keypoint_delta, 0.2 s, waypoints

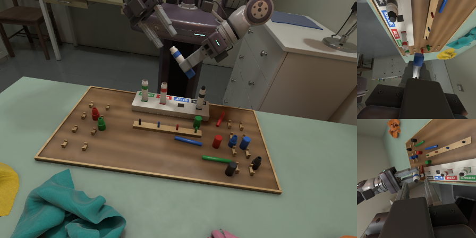R -13 201 566, 68 66 -32, -68 73 8, 43. L 53 260 534, -71 71 -5, -20 -27 -94, 20. Base. Camera 465, 8 66 75, 99 -12 0

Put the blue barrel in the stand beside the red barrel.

R503504499500498500501498499 L500500500504505519496495481 B500500500
